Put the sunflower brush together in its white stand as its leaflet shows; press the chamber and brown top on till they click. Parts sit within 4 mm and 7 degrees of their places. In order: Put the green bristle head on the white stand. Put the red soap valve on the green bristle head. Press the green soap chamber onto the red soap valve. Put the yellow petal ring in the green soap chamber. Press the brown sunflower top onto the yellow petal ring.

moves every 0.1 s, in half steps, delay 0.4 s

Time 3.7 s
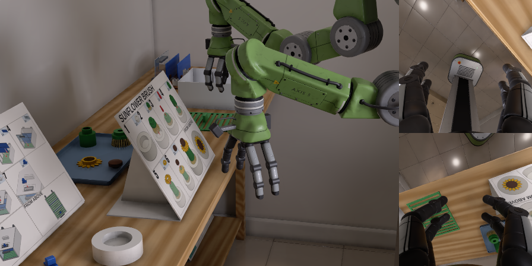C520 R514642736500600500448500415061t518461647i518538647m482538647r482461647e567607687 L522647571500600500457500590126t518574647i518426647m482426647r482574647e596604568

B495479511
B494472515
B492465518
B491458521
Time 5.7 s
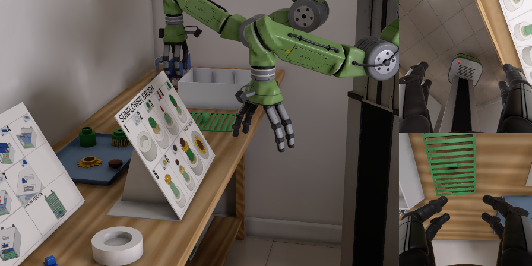C520 R476642787500600500477500403061t518461647i518538647m482538647r482461647e542607755 L534647633500600500431500572126t518574647i518426647m482426647r482574647e606604650

B497484508
B498492505
hold
hold
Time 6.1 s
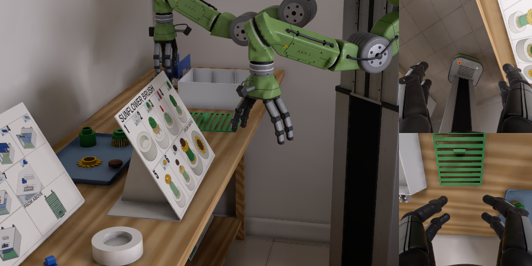C520 R468642795500600500482500402061t518461647i518538647m482538647r482461647e536607767 L535647644500600500427500569126t518574647i518426647m482426647r482574647e606604666

hold
hold
hold
R490506486
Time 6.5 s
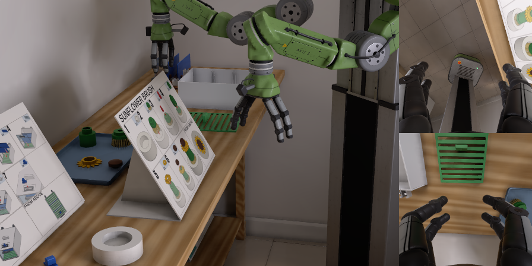C520 R466642796500600500483500401061t518461647i518538647m482538647r482461647e534607770 L535647646500600500426500568126t518574647i518426647m482426647r482574647e605604670

R478512464e488504490
R464518439e483500483
R455524421e477498478
R450526414e472502477
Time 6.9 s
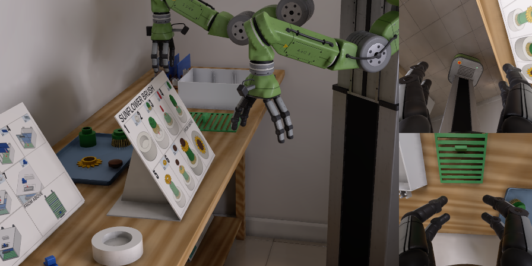C520 R466642795500600500483500401061t518461647i518538647m482538647r482461647e534607770 L535647645500600500426500568126t518574647i518426647m482426647r482574647e605604670

R448528416
R449528418
R449528418
R449530418
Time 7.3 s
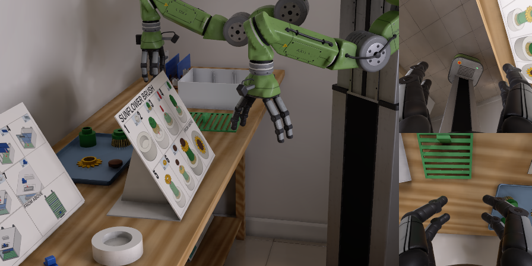C520 R457647782501600500483500401062t518461647i518538647m482538647r482461647e530607767 L535647645500600500426500568126t518574647i518426647m482426647r482574647e605604670

R449530418
R451532418
R453534421
R464532439
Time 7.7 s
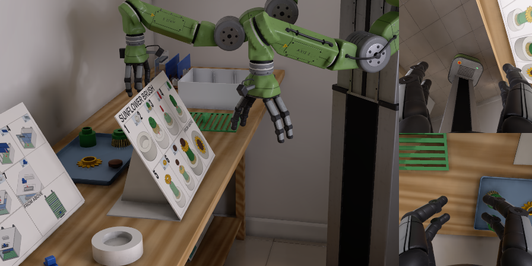C520 R445654764501600500483501401062t518461647i518538647m482538647r482461647e521609761 L535647645500600500426500568126t518574647i518426647m482426647r482574647e605605670

R477526459
R489514480
R499502494
hold
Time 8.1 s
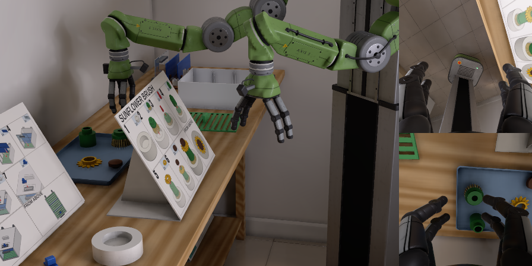C520 R434662747501600501483501401062t518461647i518538647m482538647r482461647e511608754 L535647645500600500426500568126t518574647i518426647m482426647r482574647e605605670

hold
hold
Re498492500
hold
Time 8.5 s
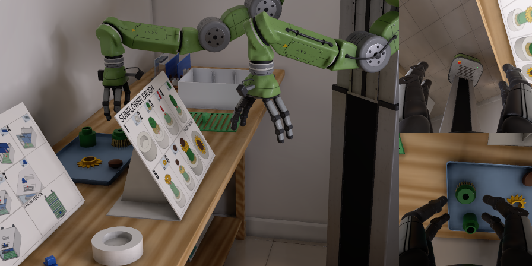C520 R432665743501600500483500401062t518461647i518538647m482538647r482461647e508607752 L535647645500600500426500568126t518574647i518426647m482426647r482574647e605605670

hold
hold
hold
hold
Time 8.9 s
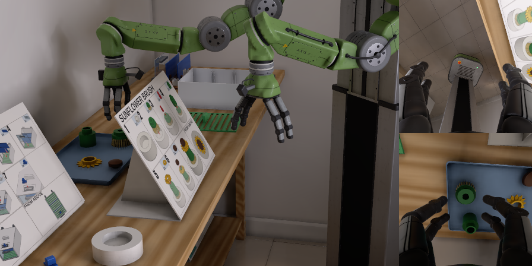C520 R432665743500600500483500401062t518461647i518538647m482538647r482461647e508607752 L535647645500600500426500568126t518574647i518426647m482426647r482574647e605604670

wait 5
R504518501t500501500i500498500m500498500r500502500
R504540499t500506499i500491499m500491499r500509499
R504556499t500502500i500498500m500498500r500502500
R504560499t500506499i500492499m500492499r500508499
R504556499t500499500i500503500m500503500r500497500
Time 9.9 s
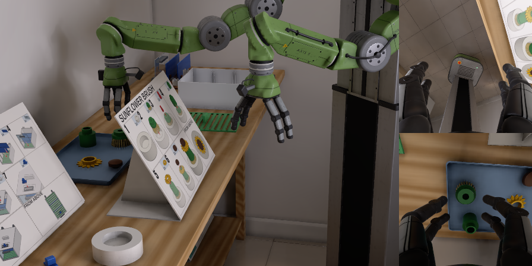C520 R432665743500600500483500401062t518461647i518538647m482538647r482461647e509606752 L535647645500600500426500568126t518574647i518426647m482426647r482574647e605604670

R504546499
R504524499t500497501
R504506499
R504500501500500502500
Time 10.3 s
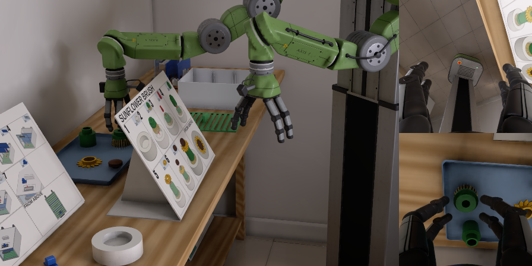C520 R432676743501600500483500401053t518465646i518533646m482533646r482466646e509609752 L535647645500600500426500568126t518574647i518426647m482426647r482574647e605604670

Rt500503500i500497500m500497500r500503500
Rt500509500i500492501m500492501r500508501
Rt500512500i500488501m500488501r500512501
Rt500505500i500496500m500496500r500504500
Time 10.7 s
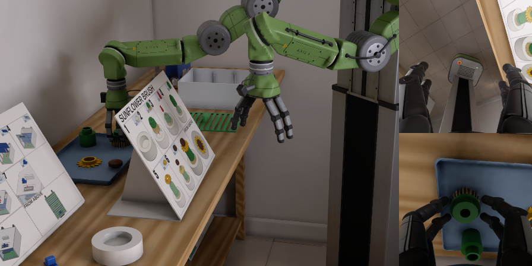C520 R432683742500600500483500401057t518463647i518536646m482536646r482464646e509610752 L535647645500600500426500568126t518574647i518426647m482426647r482574647e605604670

Rt500509498i500487497m500487497r500513497
Rt500520493i500472489m500472489r500528490
Rt500530487i500459480m500459480r500541481
R502496498
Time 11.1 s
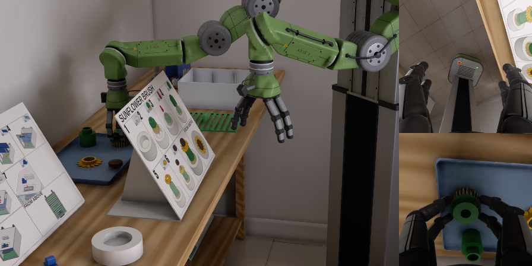C520 R433683742500600500483500401043t518471647i518530647m482530647r482470647e509610752 L535647645500600500426500568126t518574647i518426647m482426647r482574647e605604670

R502492498m500461482
R502472498t499527488i500461482
R503450494
R500428474
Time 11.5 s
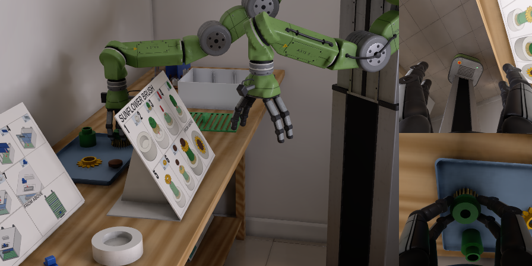C520 R433683742500600500483500401037t519474646i518527646m482526646r482473646e509610752 L535647645500600500426500568126t518574647i518426647m482426647r482574647e605604670

R502416452
R501412435
R502416427
R503420423
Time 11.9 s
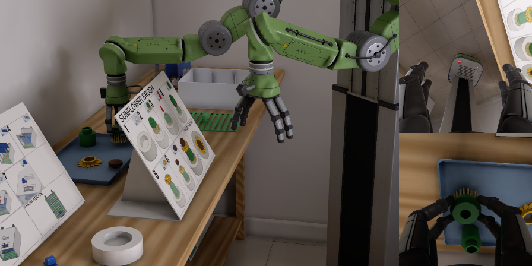C520 R432677742500600500483500401037t519474646i518527646m482526646r482474646e510610752 L535647645500600500426500568126t518574647i518426647m482426647r482574647e605604670

R506424420
R510428417
R514434419
R514448431
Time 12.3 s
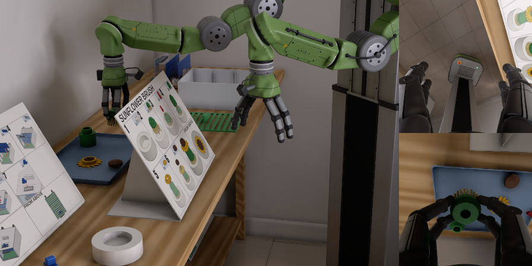C520 R432660729499600500483500401037t519475646i518527646m482526646r482474646e508605746 L535647645500600500426500568126t518574647i518426647m482426647r482574647e605604670

R513464447
R509480473
hold
R502498500
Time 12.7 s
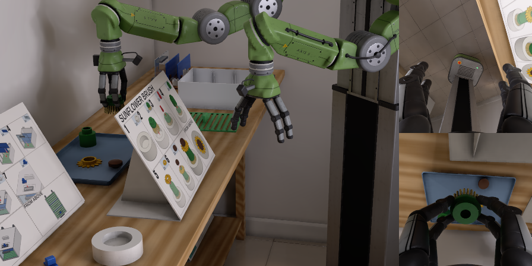C520 R434644712499600500483500401037t519475646i518527646m482526646r482474646e506597737 L535647645500600500426500568126t518574647i518426647m482426647r482574647e605604670

hold
hold
B504504501
R504498501 B512510503
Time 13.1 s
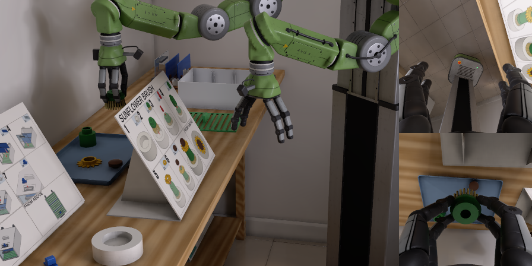C520 R435640704500600500483500401037t519475646i518527646m482526646r482474646e505594734 L535647645500600500426500568126t518574647i518426647m482426647r482574647e606604670

B521517505
B528523507
B535530508
B541535510
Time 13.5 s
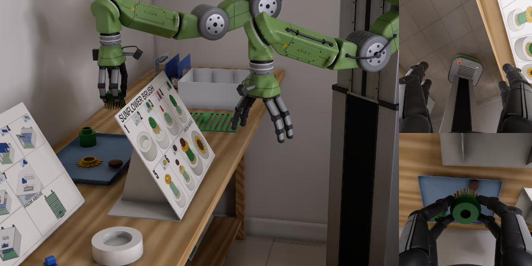C520 R435640704500600500483500401037t519475646i518527646m482526646r482474646e505594733 L535647645500600500426500568126t518574647i518426647m482426647r482574647e605604670

B546538511
Ri501461482m501461482r501538481 B549540512
Ri501461482m501461482r501538481 B551542512
Ri501461482m501461482r501538482 B550543512
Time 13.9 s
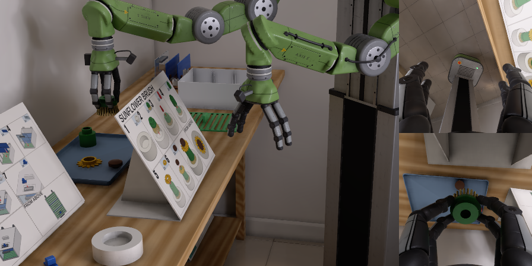C520 R431639687500600500485500401037t519475646i518527646m482526646r482474646e500594717 L531647630500600500425500566126t518574647i518426647m482426647r482574647e601604655

Ri501461482m501461482r501538482 B549542512
Ri501461482m501461482r501538482 B547540511
Ri501461482m501461482r501538482 B543536510
Ri501461482m501461482r501538482 B538532509
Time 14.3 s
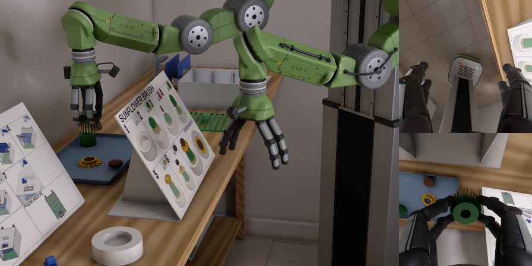C520 R423640654500600500489500401037t519475646i518527646m482526646r482474646e491594687 L526647601500600500423500563126t518574647i518426647m482426647r482574647e595604630

Ri501461482m502461482r501538482 B532526508
Ri502461482m502461482r502538482 B525520506
Ri502461482m502461482r502538482 B516514504
Ri502461482m502461482r502538482 B507507502
